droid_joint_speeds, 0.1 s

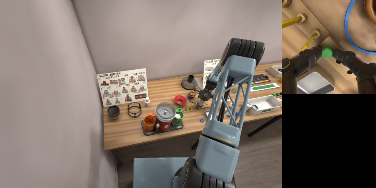R joints 25 60 -3 89 4 36 2, 690 -326 46, -7 4 -100, 84 -53 -8, 18, tips 0 -26 175, 30 96 176, 0 16 177, -30 97 176. Torso joints 596. Base. Camera 17 203 984, 65 0 -76, -1 -100 0

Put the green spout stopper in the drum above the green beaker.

[-0.03, 0.01, -0.03, -0.03, -0.02, 0.04, 0.03, 0.97, 0.000, 0.000, 0.000, 0.000, 0.000, 0.000, 0.000, 0.000, 0.000, 0.000, -0.017, 0.007, 0.000, 0.000, 0.000, 0.00]
